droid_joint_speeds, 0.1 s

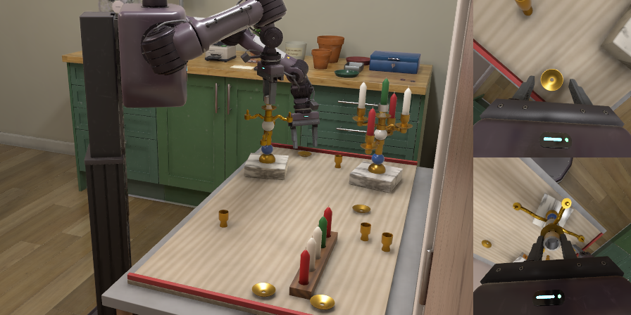R joints 112 -11 -103 79 -77 24 167, 428 128 275, 0 0 -100, -22 97 0, 33. L joints 88 34 -126 58 -45 28 -137, 605 274 58, 5 -26 -96, -99 -16 0, 70. Torso joints 758. Base. Camera 31 -1648 729, 15 93 -34, 99 -16 1

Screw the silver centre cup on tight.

[0.00, 0.00, 0.00, 0.00, 0.00, 0.00, 0.00, 0.58, 0.00, 0.00, 0.00, 0.00, 0.00, 0.00, 0.00, 0.36, 0.000, 0.000, 0.000, 0.00]
